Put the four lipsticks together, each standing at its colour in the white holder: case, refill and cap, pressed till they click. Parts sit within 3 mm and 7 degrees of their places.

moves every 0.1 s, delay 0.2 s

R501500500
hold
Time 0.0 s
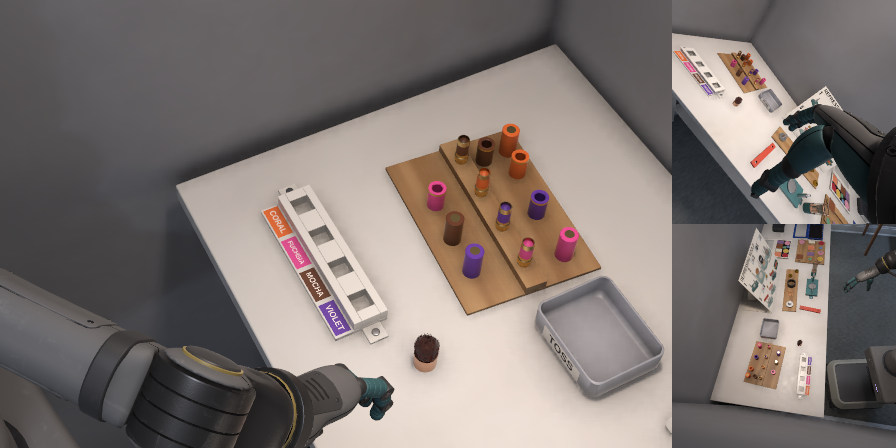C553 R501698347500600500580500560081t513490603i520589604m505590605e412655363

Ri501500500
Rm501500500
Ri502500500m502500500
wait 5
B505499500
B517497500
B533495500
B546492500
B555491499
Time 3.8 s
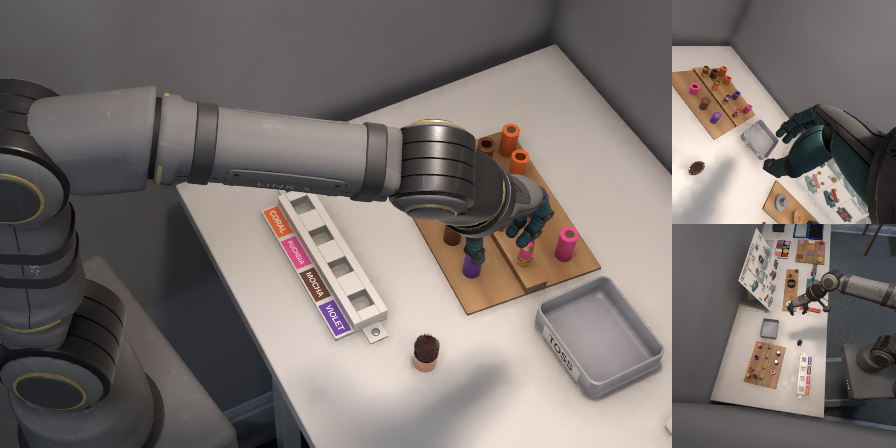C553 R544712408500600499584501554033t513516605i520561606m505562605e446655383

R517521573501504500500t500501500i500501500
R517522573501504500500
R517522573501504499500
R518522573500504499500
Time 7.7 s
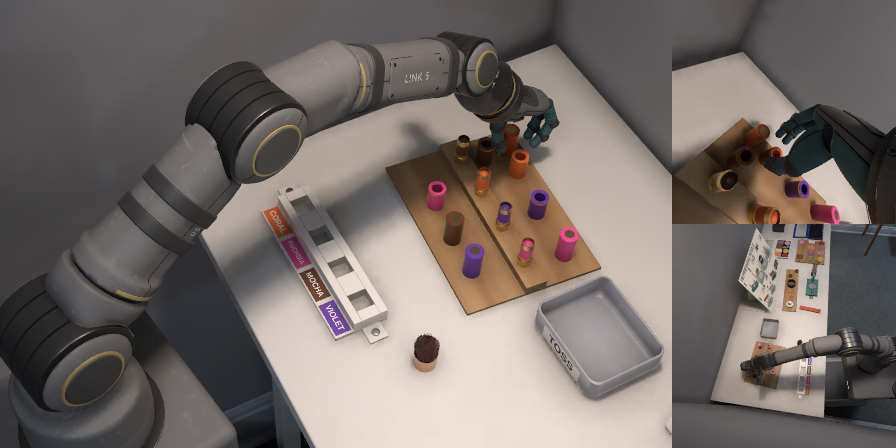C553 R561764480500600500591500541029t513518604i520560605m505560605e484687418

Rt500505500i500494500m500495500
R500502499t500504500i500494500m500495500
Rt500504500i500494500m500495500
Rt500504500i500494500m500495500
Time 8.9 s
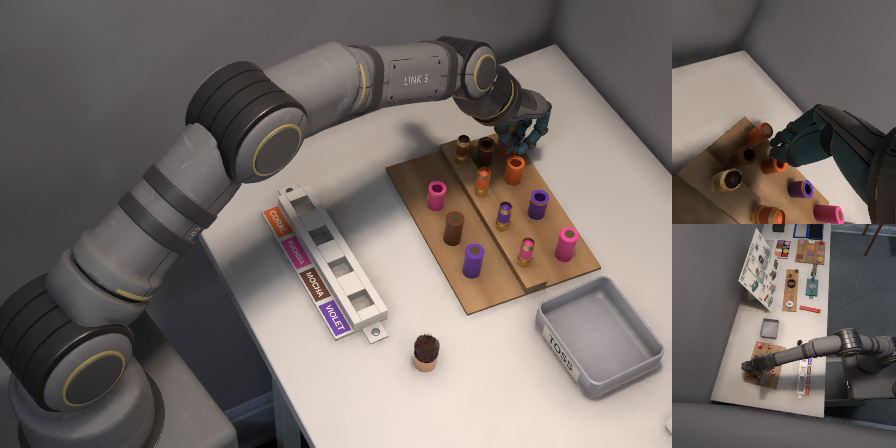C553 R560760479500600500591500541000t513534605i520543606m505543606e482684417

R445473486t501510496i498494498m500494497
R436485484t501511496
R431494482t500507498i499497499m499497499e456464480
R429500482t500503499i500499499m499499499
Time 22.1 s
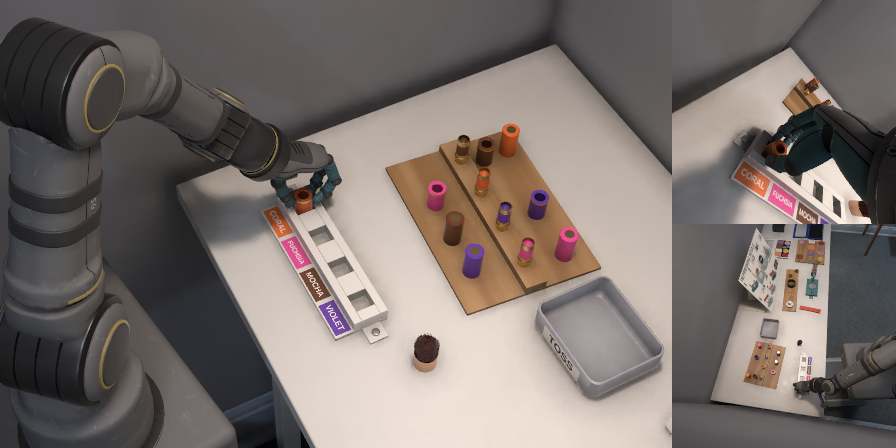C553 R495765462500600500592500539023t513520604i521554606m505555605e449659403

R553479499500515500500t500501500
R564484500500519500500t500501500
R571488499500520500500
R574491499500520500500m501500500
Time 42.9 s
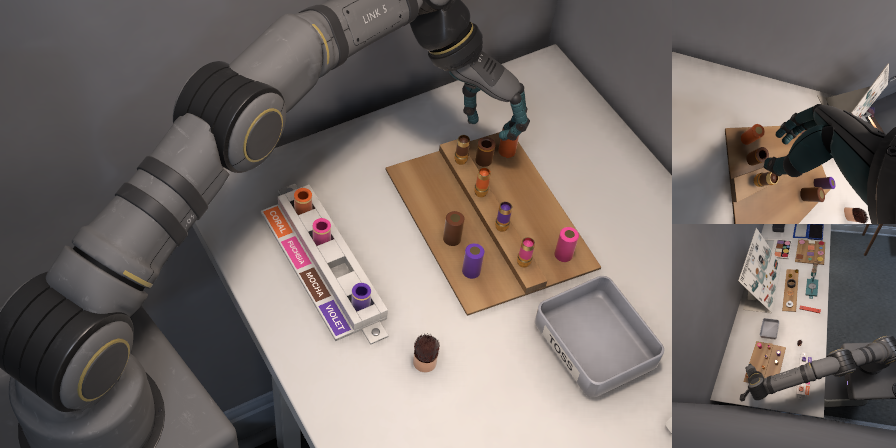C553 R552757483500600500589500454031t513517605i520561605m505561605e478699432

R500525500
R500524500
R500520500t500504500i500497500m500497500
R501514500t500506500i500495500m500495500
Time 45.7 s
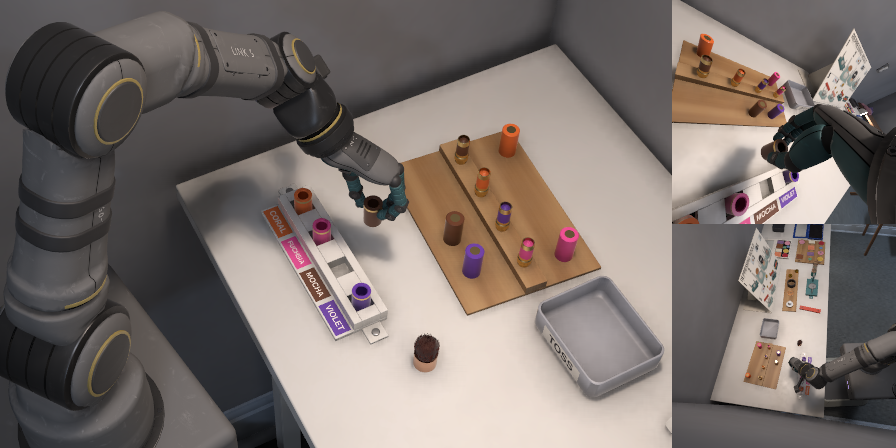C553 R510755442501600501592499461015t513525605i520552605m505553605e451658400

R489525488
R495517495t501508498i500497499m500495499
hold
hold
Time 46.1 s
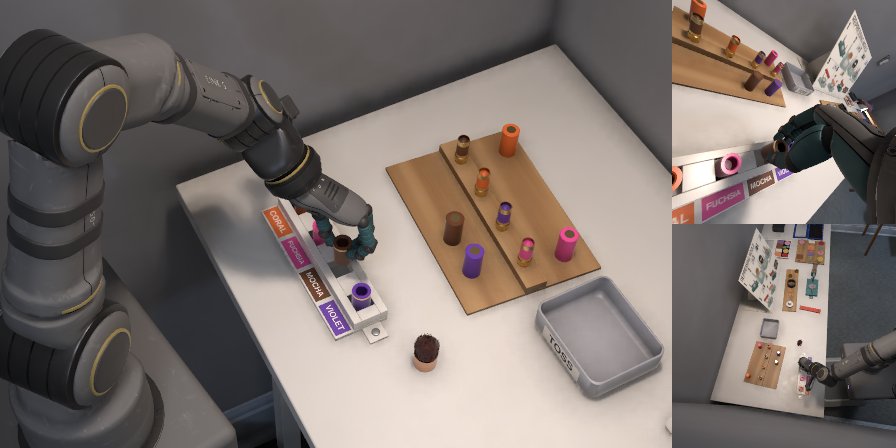C553 R506761438500600500592500461015t513525605i520552605m505553605e451658400

Ri499496499m500495498
hold
R501500500
hold
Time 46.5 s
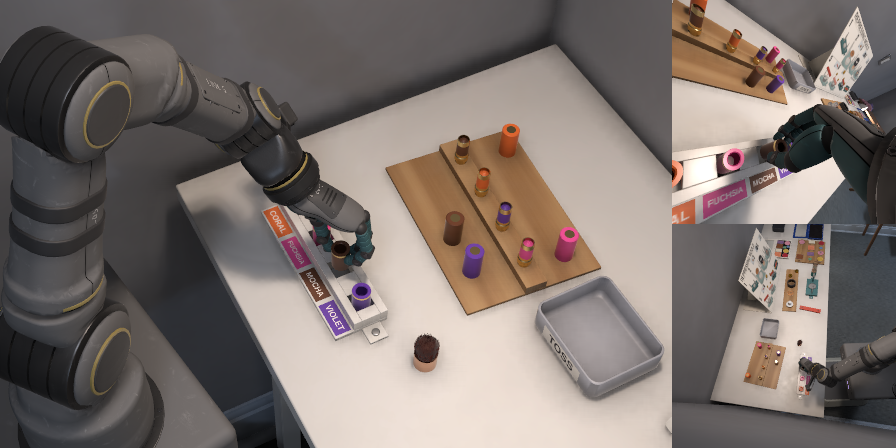C553 R506762438500600500592500461015t513525605i520553605m505553606e451658401

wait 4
R501501499
R501503499
R501504499
R501505499
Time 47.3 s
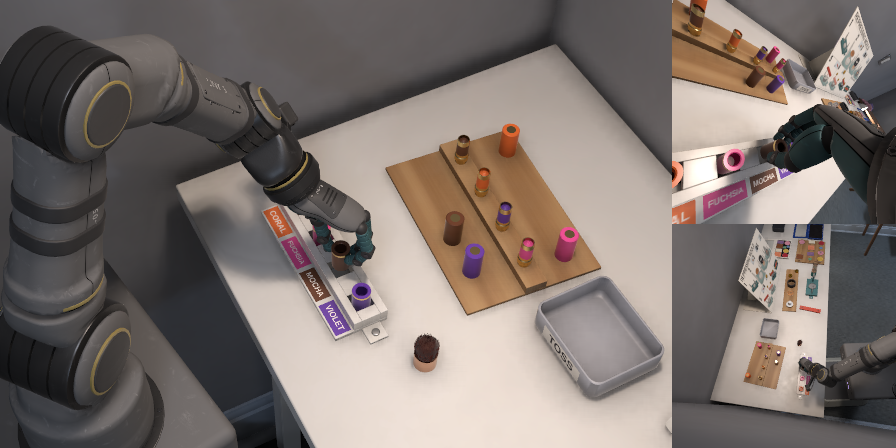C553 R506763438500600500592500461015t513525605i520553605m505553606e451659401

R501505499
R500506499
R500506499
R500506500t499508498
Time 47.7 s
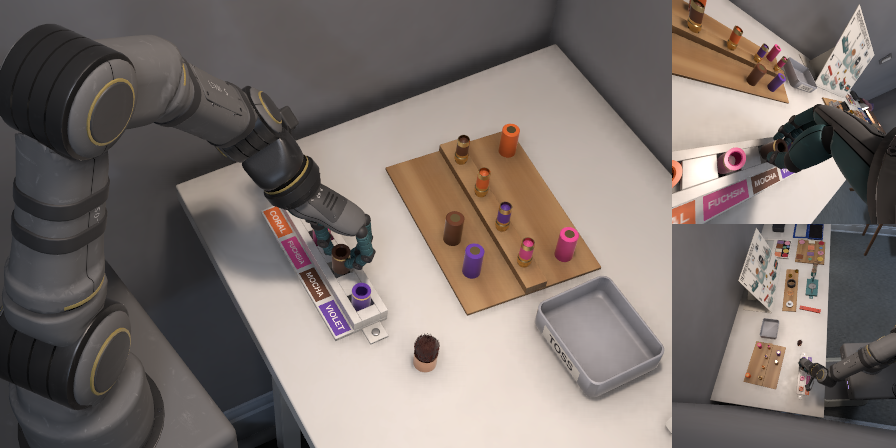C553 R506764438500600500592500461015t513525605i520553605m505553606e452659402

R501504500
hold
hold
hold
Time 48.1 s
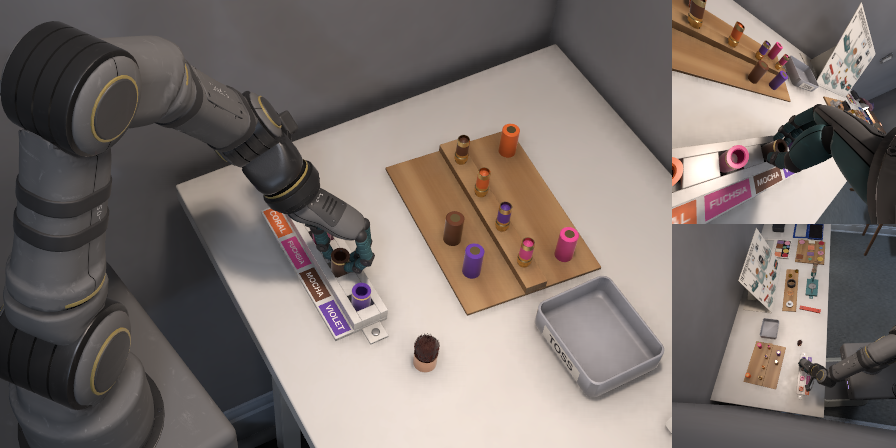C553 R506766438500600500592500461015t513525605i520553605m505553606e452659403

R501502500
R501504500
R501505500
R501505500t500507498i500497499m500496498
Rt500502500i500499500m500499500
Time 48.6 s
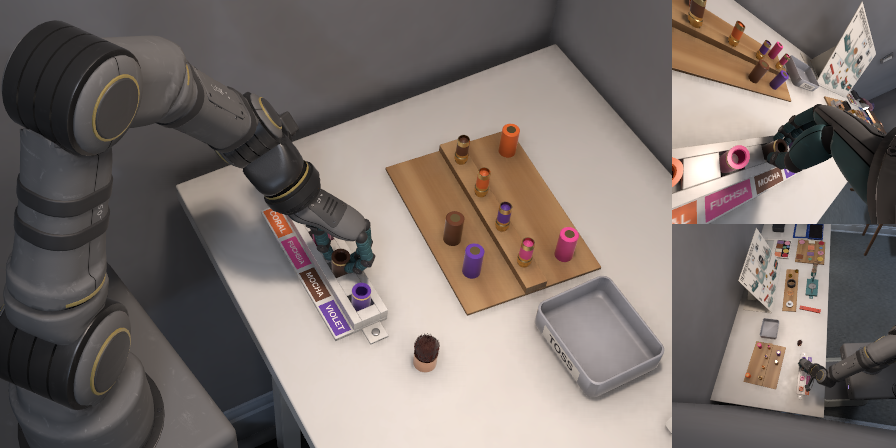C553 R506766438500600500592500461015t513525605i520552605m505553606e452660404

R500501500t500499500i500501500m500501500
Rt500499500i500502500
R500498500t500498500i500502500m500502500
R501490500t500498500i500503500m500503500
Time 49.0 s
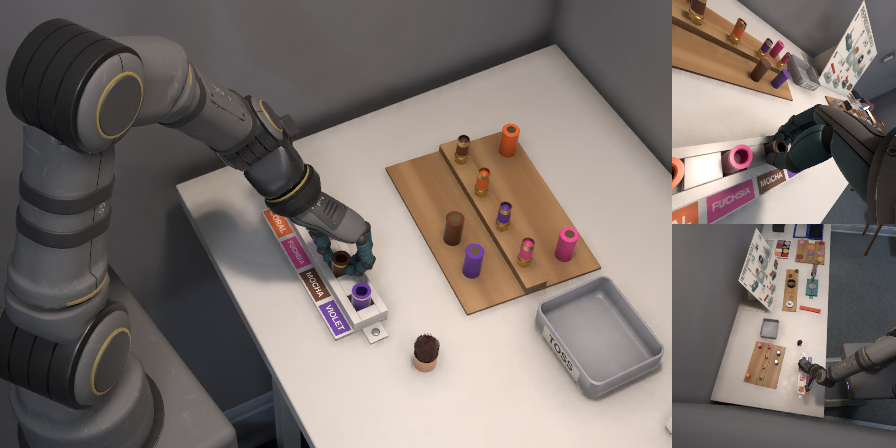C553 R506767438500600500592500461019t513523605i520554605m505555606e453660404

R505481501
R519475505t500497500i500503500m500503500
R535474511
R552478516500501500500t500499500
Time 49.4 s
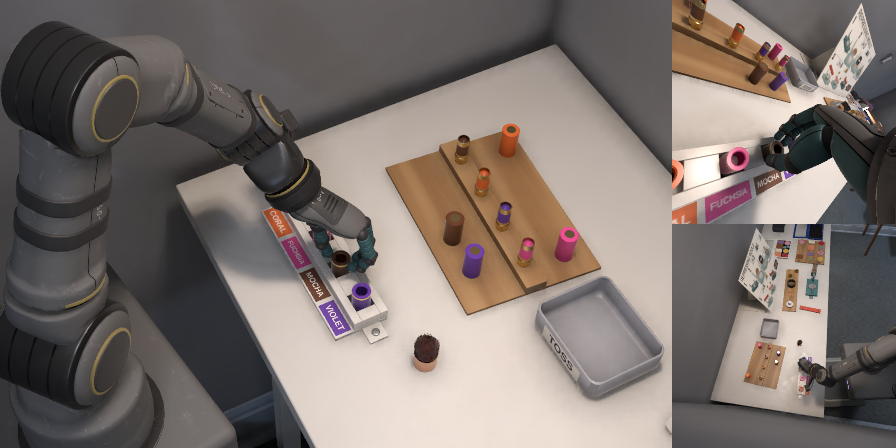C553 R508762439500600500592500461024t512521605i520557605m505558606e452659402

R563482520m500500499
R570486522
R573488523501501500500
R573490522
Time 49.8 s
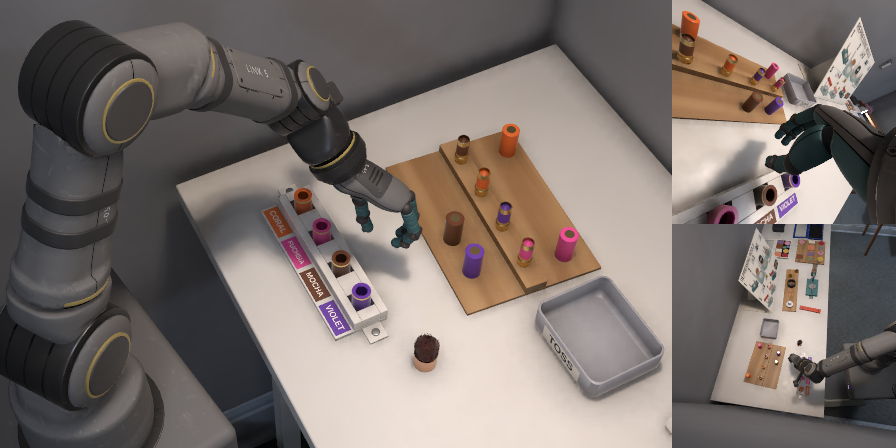C553 R523757444500600500592500460025t512520605i520558605m505558605e457662406

R570492521
R563496519
R554500517
R540505513
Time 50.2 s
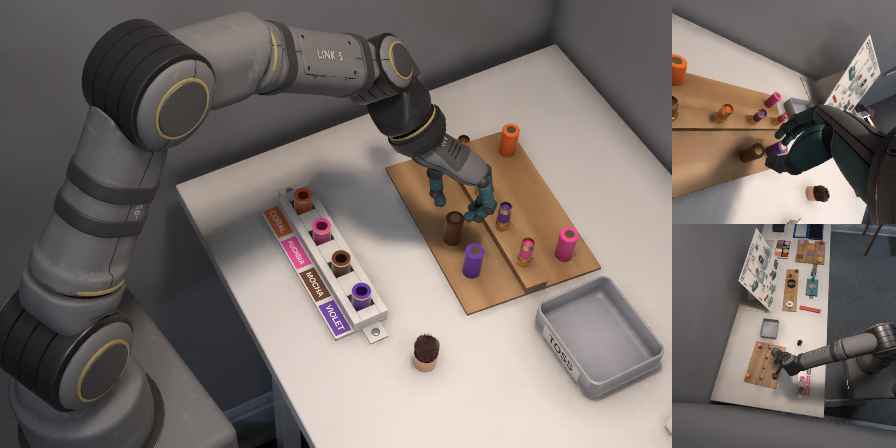C553 R544755450499600500591501459025t512520605i520558605m505558605e468669413

R527508508
R515508505
hold
hold
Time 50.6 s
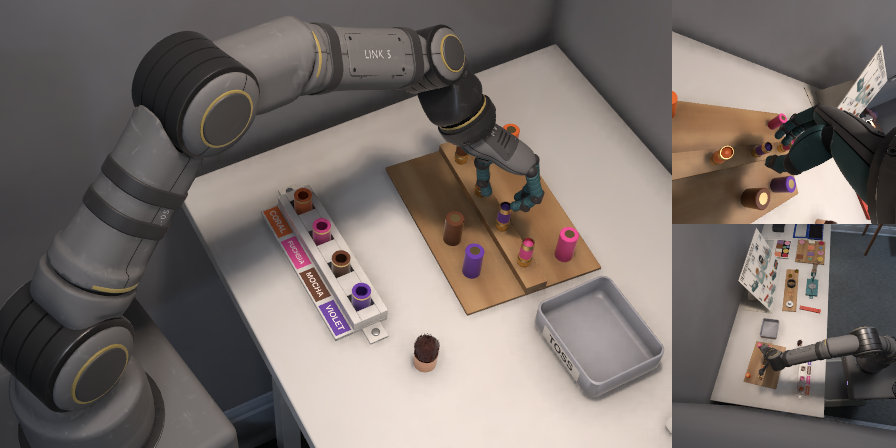C553 R555757454500600500591501459025t512520605i520558605m505558605e475676417

hold
hold
R500507499
R500514499
R500519499
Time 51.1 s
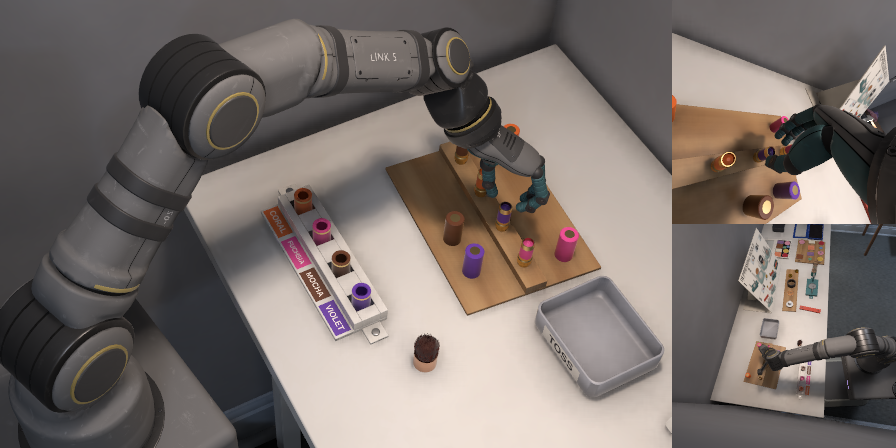C553 R555757454500600501591500459025t512520605i520558605m505558605e475677417

R500519499t500505499i500497500m500498500
R500515499t500507499i500495500m500496500
R500510499i500495500m500496500
Rt500504500i500495500m500496500
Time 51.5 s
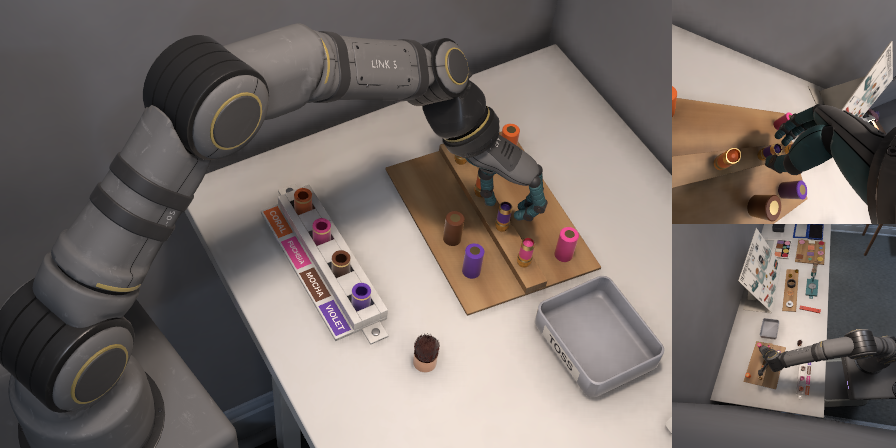C553 R555762454500600501591500460022t513522605i520557605m505557605e476679419

R501502500t500503500i500495500m500496500
Rt500503500i500495500m500496500
Rt500504500i500494500m500496500
Rt501500500i500499500m501500500
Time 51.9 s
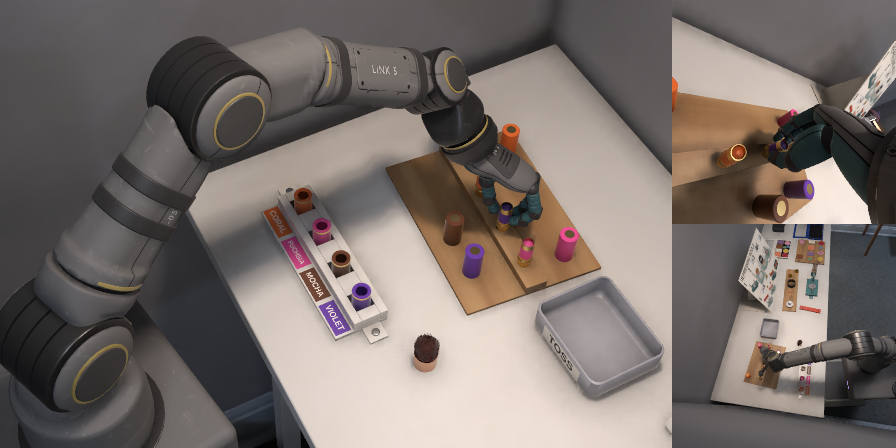C553 R555764454500600500591500460012t513527604i520551606m505552605e476679419

R500499499t501505499i499498499m500499499
R500492499t501509497i499497498m500497498
R499483499t501511496i499495498m499496498
R494470496
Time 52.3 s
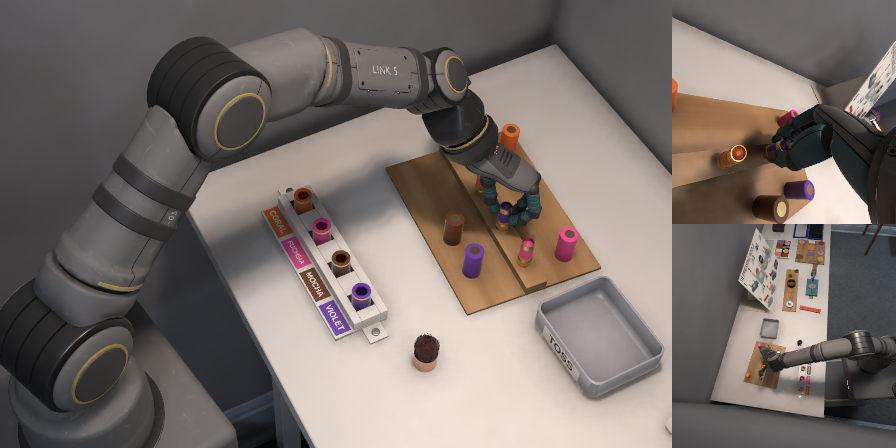C553 R555764454500600500591500459010t513528605i520549606m506551605e476679419

R487462491t501510497i499494498m500495498e486476482
R474462483e477468475
R462467475
R450478468
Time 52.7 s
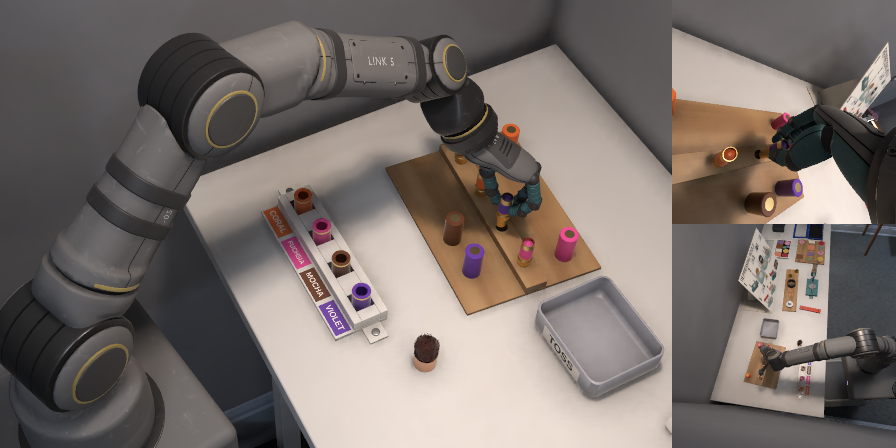C553 R553756453500600501591500460008t513529604i520549605m505551605e473673415

R444487463
R440495461
R439499460
R440502461
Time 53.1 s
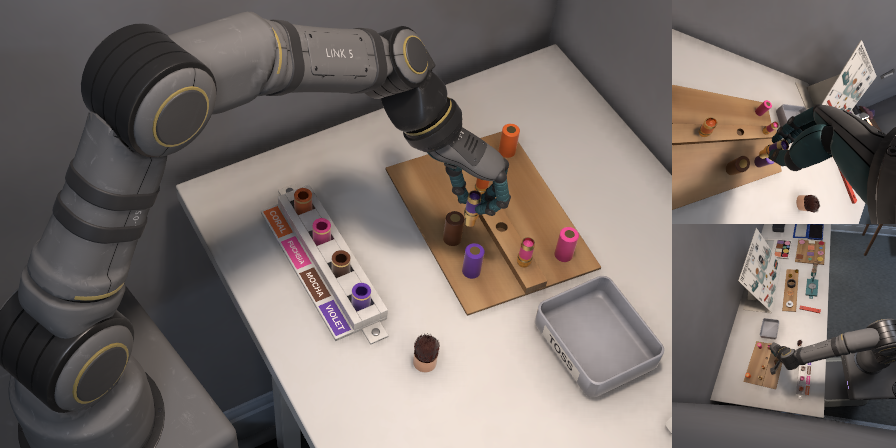C553 R539749444501600501591500460008t513529604i521549605m506551605e461662405

R443504463
R450507467
R458510473
R471513481499500501500
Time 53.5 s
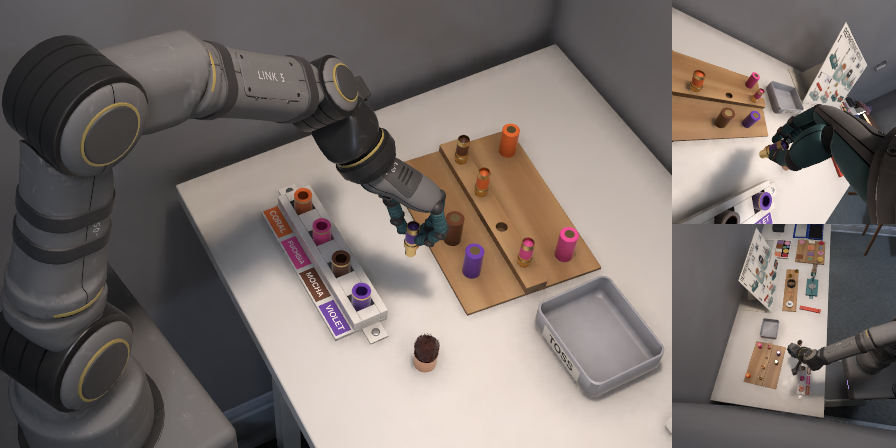C553 R521749432501600501591500460008t513529604i521549605m506551605e450657393

R483515489
R492512494
hold
R499503499
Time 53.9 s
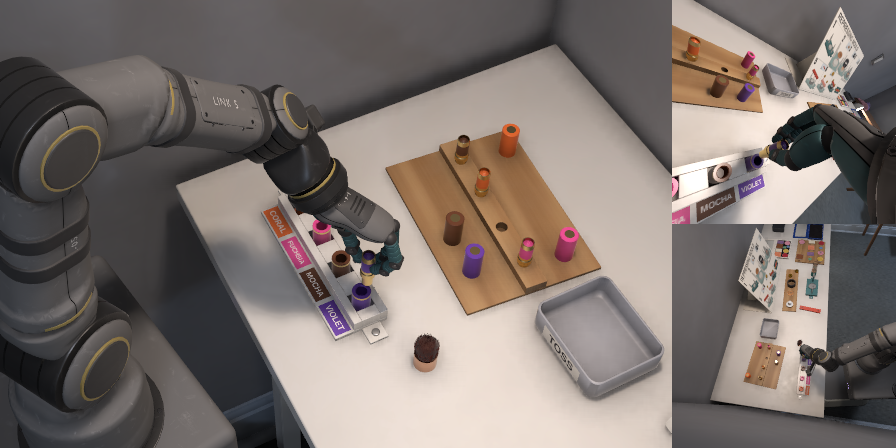C553 R512753427500600500592500460008t513529604i521549605m506551605e448656389

hold
hold
hold
R501501501
R502502501
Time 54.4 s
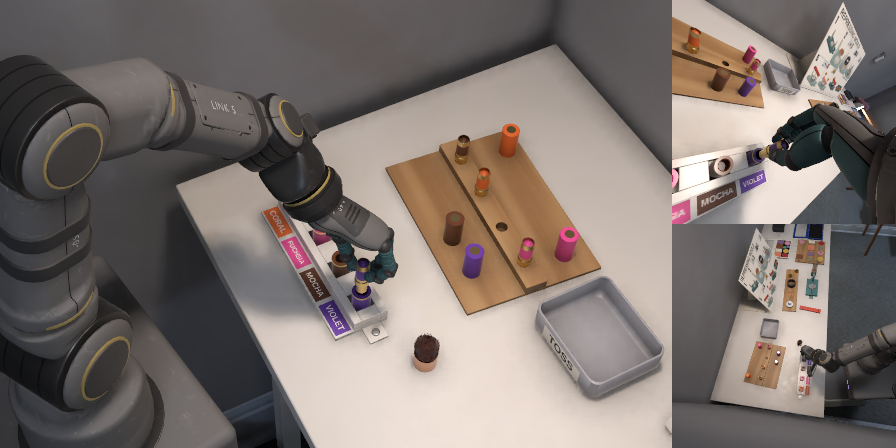C553 R512754426500600500591500460008t513529604i521549605m506551605e448656389

R502503501
R501504501
R501505500
R500506500
R501508500
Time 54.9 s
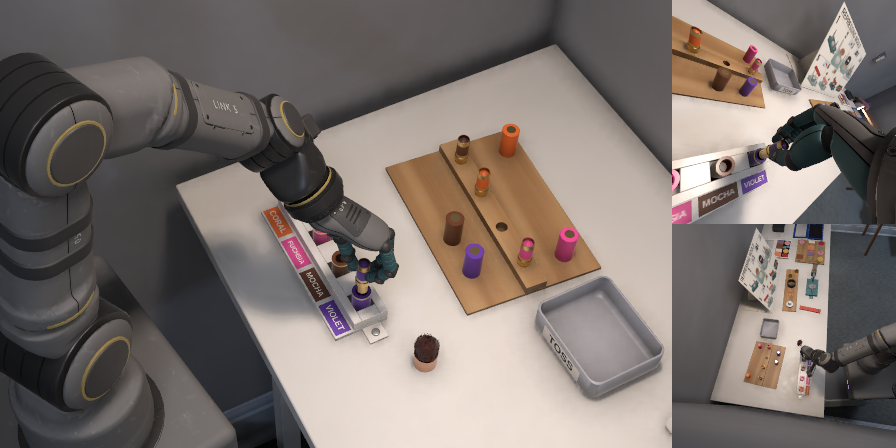C553 R512755427500600500591500460008t513529604i521549605m506551605e448656391

R501509500
R501509500
R500508500
R500506500
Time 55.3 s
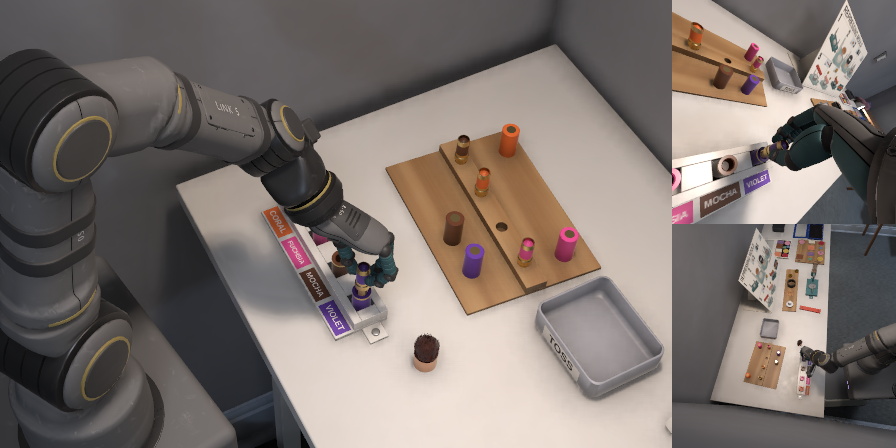C553 R512757427500600500592500460008t513529604i521549605m506551605e450656392

hold
hold
hold
hold
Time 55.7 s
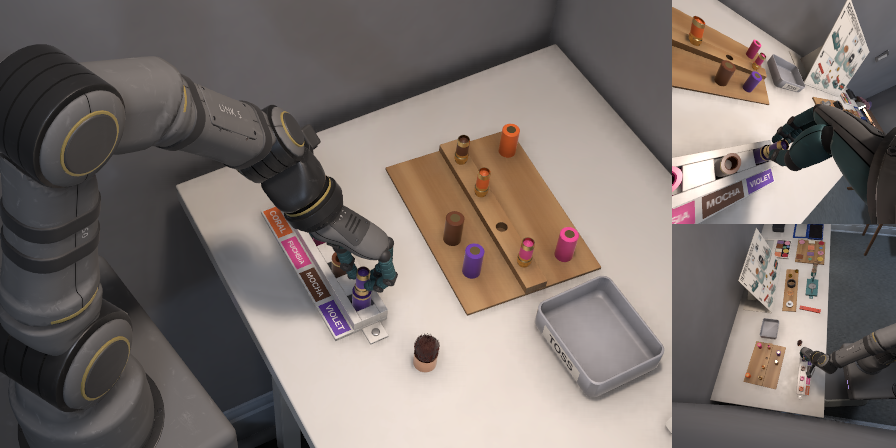C553 R512759427500600500591500460008t513529604i521549605m506551605e450657393

R501499500t500505498i499497499m500497499
Rt501500500i500500501m500499500
Rt500499500i500501500m500501500
R501498500t500499500i500502500m500502500
R501495500t500498500i500502499m500503500
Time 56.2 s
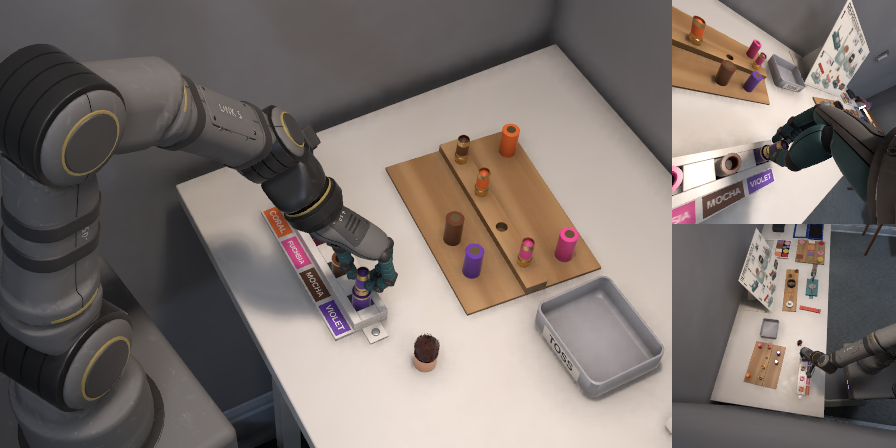C553 R512759427500600500591500460010t513528604i521550606m506551605e450657393

R501490500t500497500i500503500m500503500
R500484499t500496500i500506500m500505500
R500481499t500503500i499497500m499497500
R500482499t500505500i499494500
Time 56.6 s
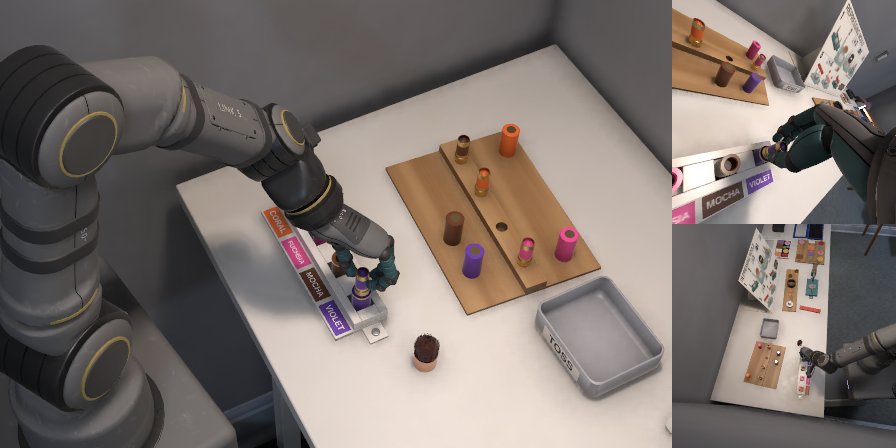C553 R512758427500600500592500460016t513526604i521552605m506555605e449656392

R501485499i500494500
R501489499t500505500i500494500m500495500
Rt500504500i500494500m500495500
Rt500504500i500494499
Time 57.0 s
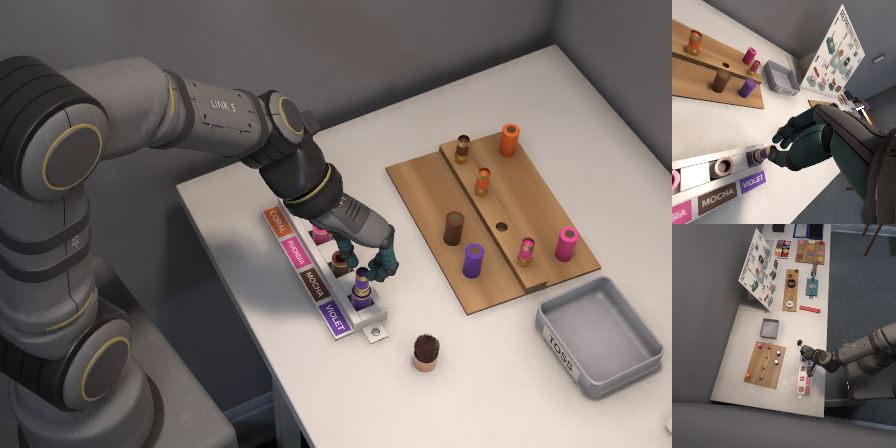C553 R512752427500600500591500460007t513530604i520548606m505551605e447656388

R501500499t500504500i500495499m500495500
R501503499t500504500m500495500
R501506499t500504500m500495500
R501508500t500503499i499498499m500499499
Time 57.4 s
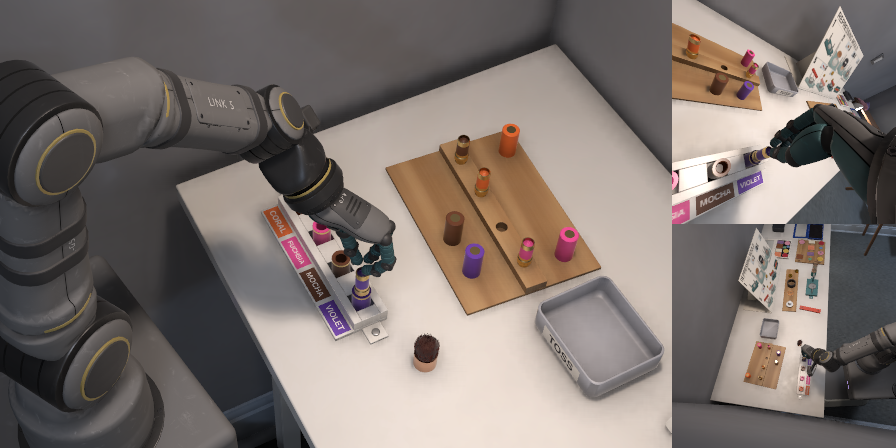C553 R512751427500600500592500460000t513533605i520542605m505546605e447656388

R501509500t500507497i498496498m500498498
R501511500t500506498i499496499m500498499
R501512500t500504499i499498500m500499500
R501511500m500499500
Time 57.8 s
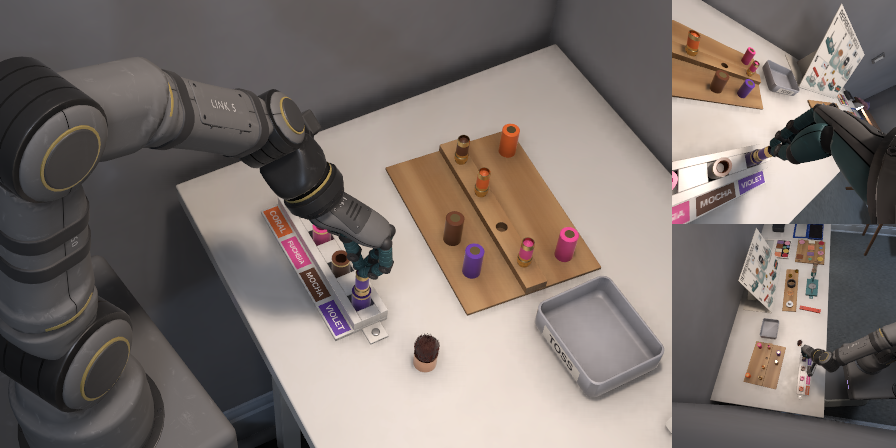C553 R512754426500600500592500460000t512536604i520542605m505543604e448656390

R501512499t501507498i499496498m500497499
R501512499t501510496i498494497m500496497
R501513499m500496498
Ri498494498
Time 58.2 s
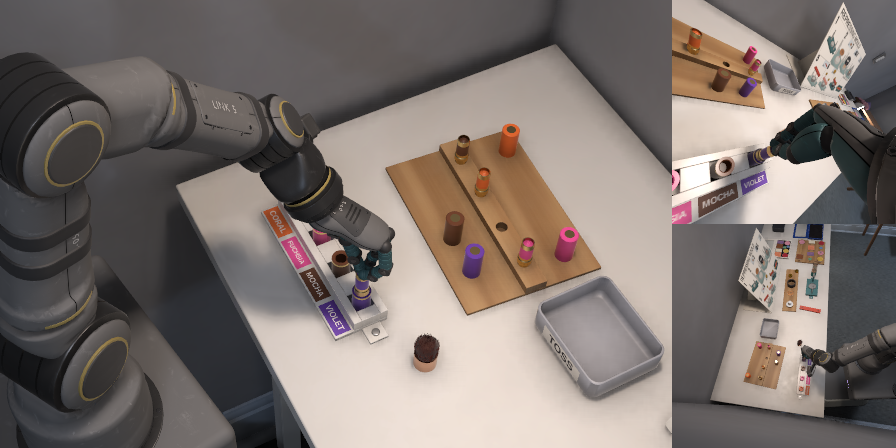C553 R512755427500600501592500460000t512537604i520542605m505543605e448656390

hold
hold
hold
R501506498
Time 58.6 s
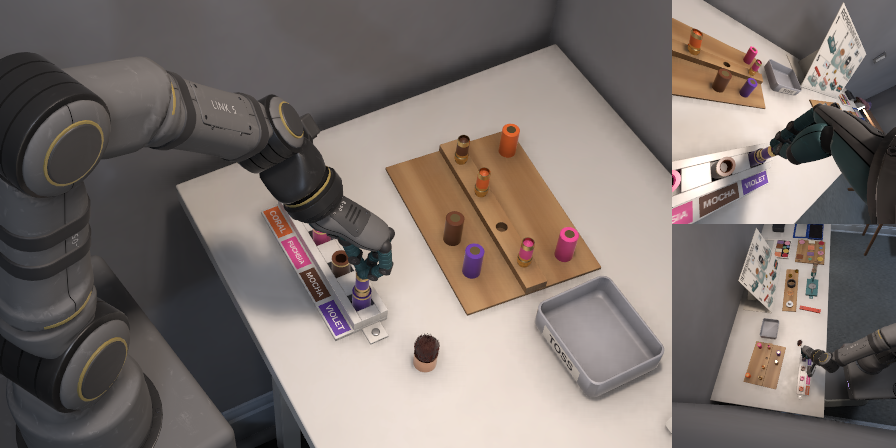C553 R512755427500600501592500460000t512538603i520542606m506543604e448656390

R502498499
R504491499t501502499i499499499m500501500
R510485501t501491501i501511501m500509501
R524483506t500484501i501514500m501514501
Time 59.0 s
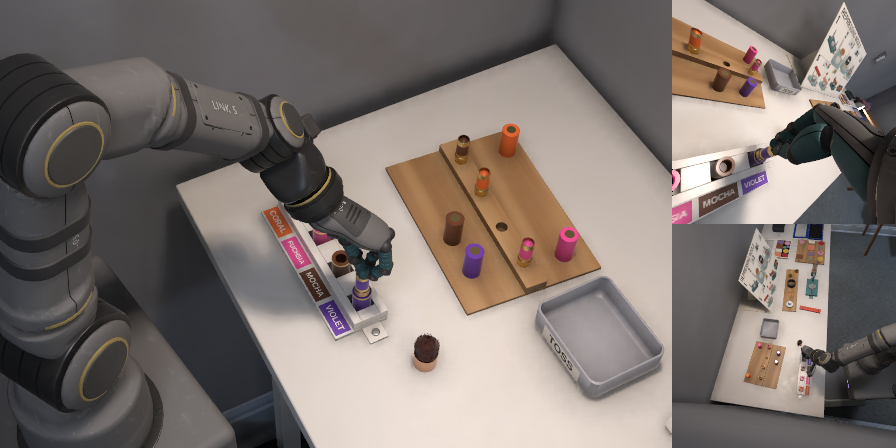C553 R512754427500600500592500460000t512538603i520542605m506543605e448656390

R540486511t500484501i501516500
R555493516i500509499m500508500
R564498519
R569503520
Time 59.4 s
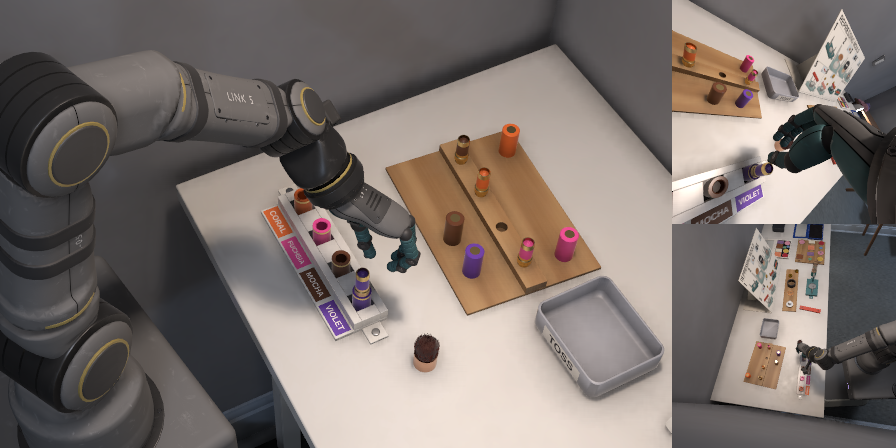C553 R523750430499600500591501460023t512522604i521557605m506557605e451657393

R571505520500499499500m499501500
R570507520
R567508519
R559510517
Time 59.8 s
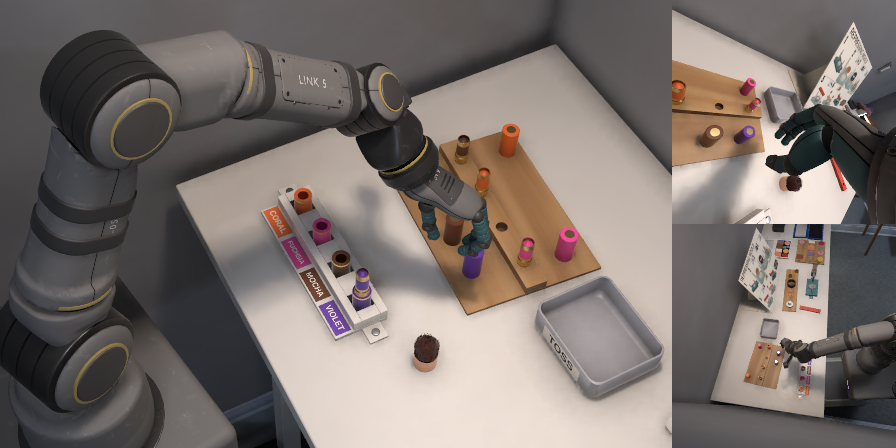C553 R542751435499600500592500460025t512521604i520558605m505558605e463663404

R550512514501499499500
R536513510
R523514506
R512510503
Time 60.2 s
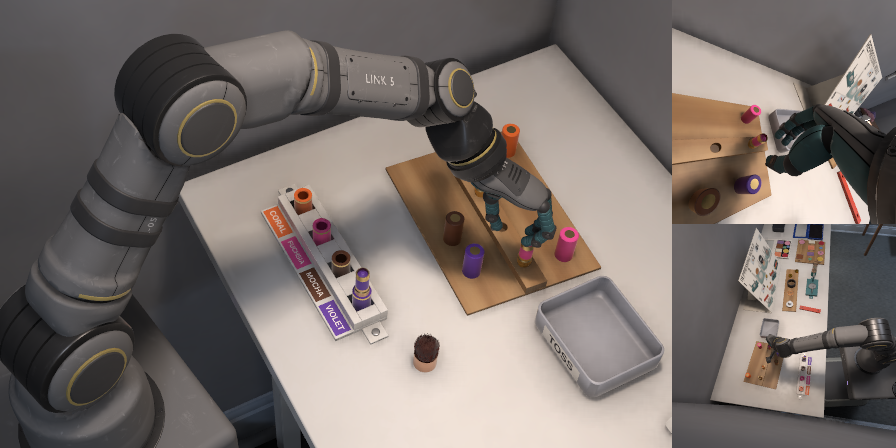C553 R558754440500600500592500461025t512521604i520558605m505558605e474671410

R506506501500499500500
hold
R501501500
hold
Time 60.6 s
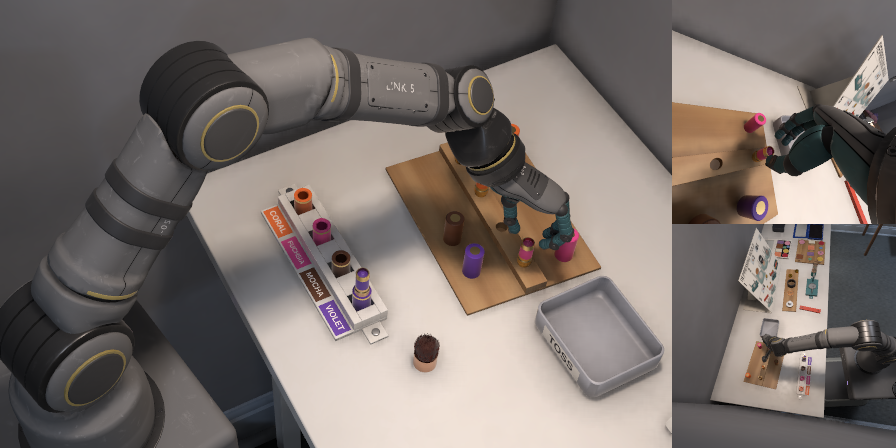C553 R561757441500600500592500461025t512521604i520558605m505558605e476674412

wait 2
R500507500
R500514500
R500519500
R500519500t500503500i500498500m500497500
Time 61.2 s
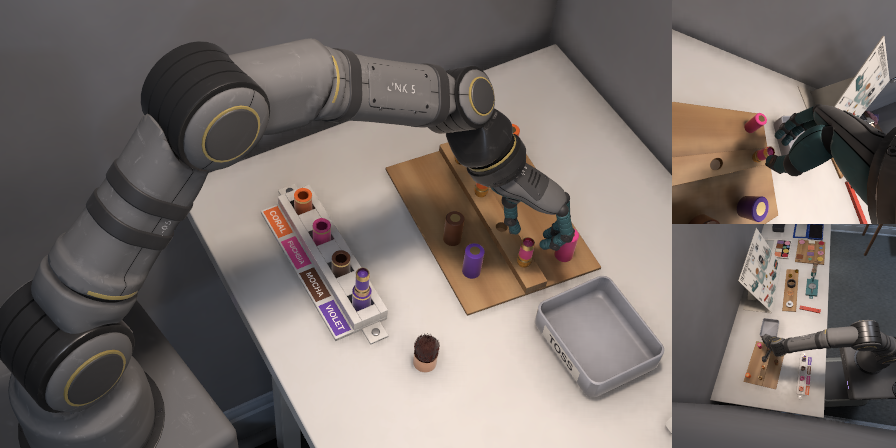C553 R561758441500600500592500462025t512521604i520558605m505558605e477674412

R500515500t500505500i500496500m500495500
R500511500t500505500
Rt500504500i500496500m500495500
Rt500504500i500496500m500495500
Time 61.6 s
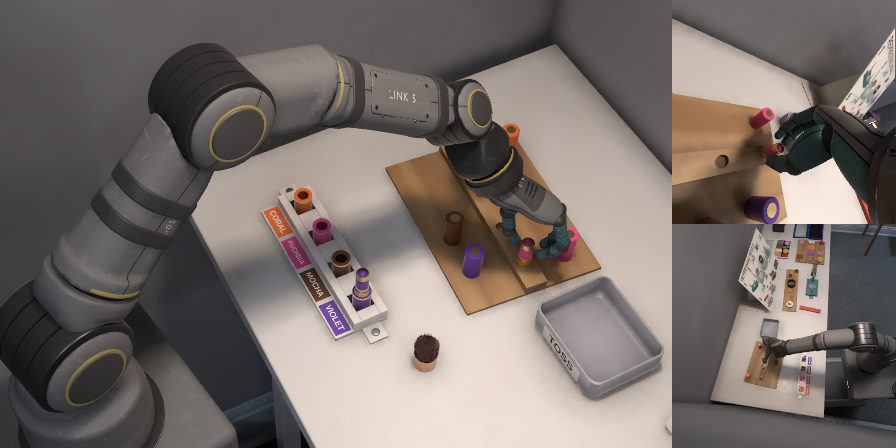C553 R561763441500600500592500462019t513524604i520555605m505555605e478676414

Rt500504500i500496500m500495500
Rt500504500i500496500m500495500
Rt500499500i500496501m500500499
R500499499i500496500m500501499
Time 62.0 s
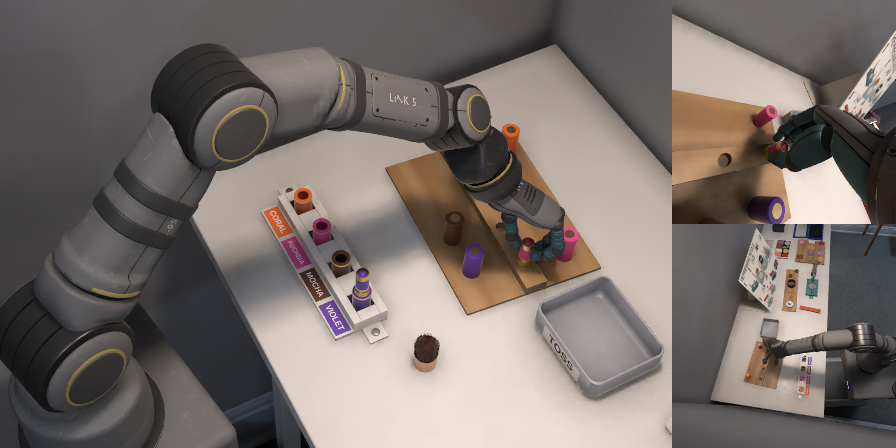C553 R561764441500600500592500461011t513527605i520550605m505551606e478676414

R500493499i500495500
R499484499i499493500
R494471500t500506498i499498499m500498499
R486461502t500507498i499498498
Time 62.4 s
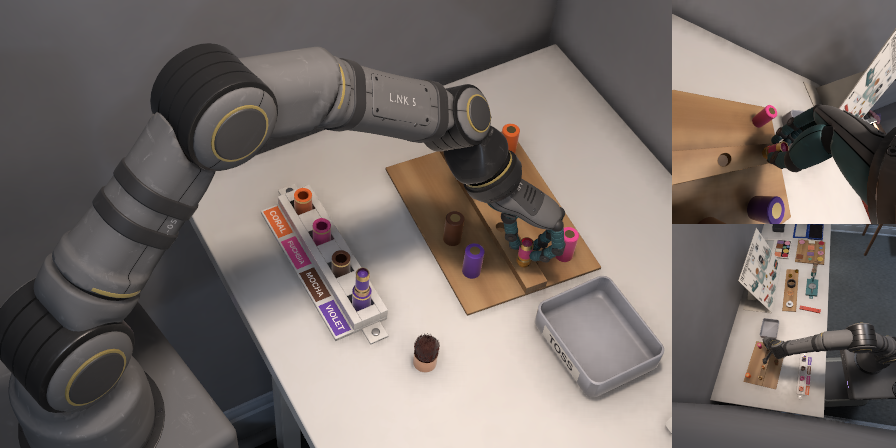C553 R561763441500600500592500462011t513525605i521547606m505551605e477676413

R470461505i499500499
R456467507t501506499i499499499m500497499
R442478508t501506499i499498499m500496499
R435487509t501507499i499496499
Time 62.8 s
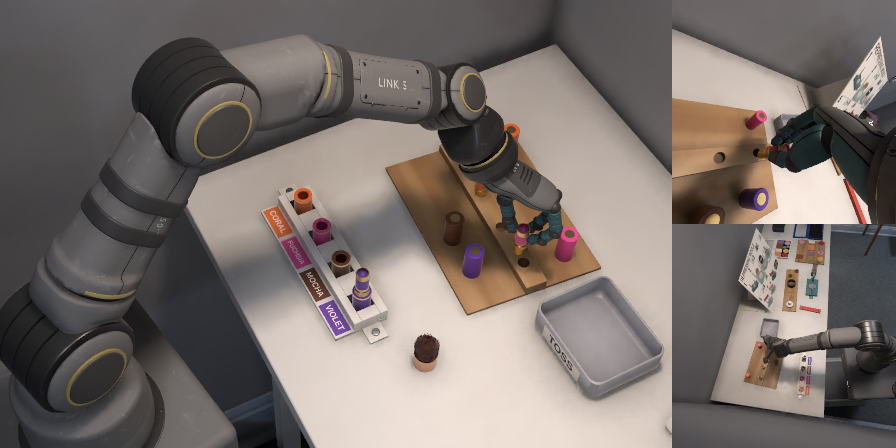C553 R556753442500600500592500462008t513528604i520546605m505551605e471669410

R431494509500499500500t500508498m500495499
R429498510t500509497m500495498
R429500510t500510497i499496498m500494497
R429500510i499495498m499493497
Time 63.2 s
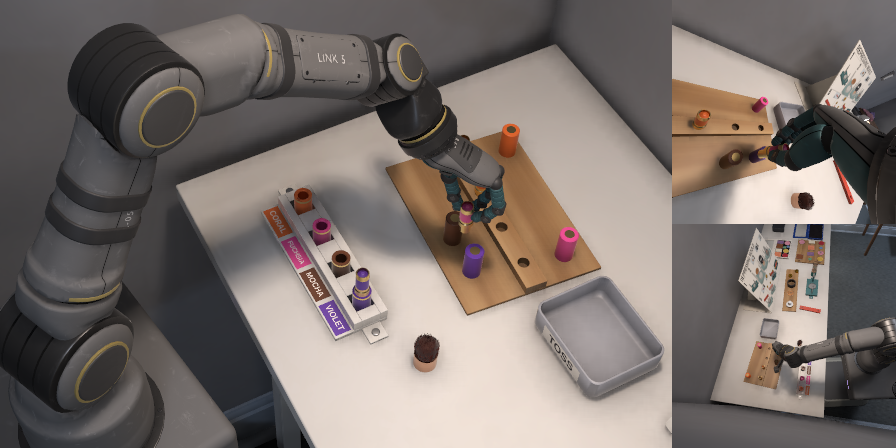C553 R537749444501600500592500462007t513528604i519545605m505551605e459662405

R431502509t500510497
R435503509
R443507508
R453510506i500498499
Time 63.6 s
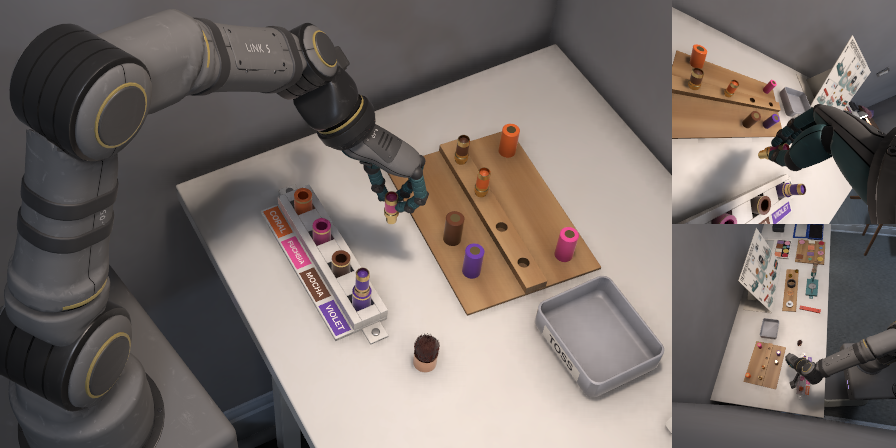C553 R515749448501600501593499462006t513529604i519544605m505551605e452659400

R468513504
R481514502
R491511501t500507498i500499500m501494498
hold
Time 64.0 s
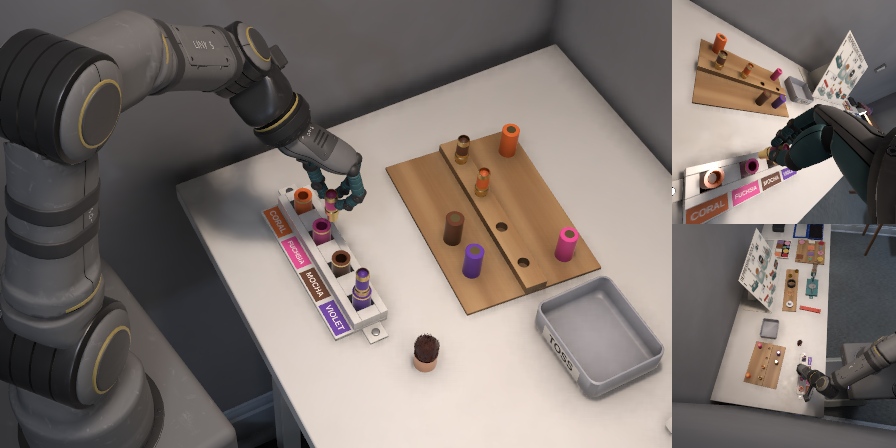C553 R501752450501600500593499462006t513529604i520544604m504551605e449658400

Rt499507498
Ri500499500
hold
hold
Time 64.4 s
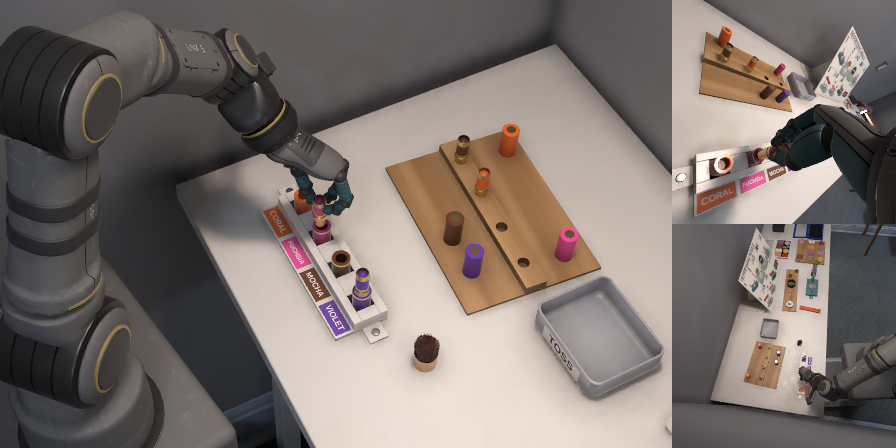C553 R500754450500600500593500462006t513529604i520544605m506551606e449658401

R502501503493499500500
R503502505487499500500
R503503506486500500500
R503504504
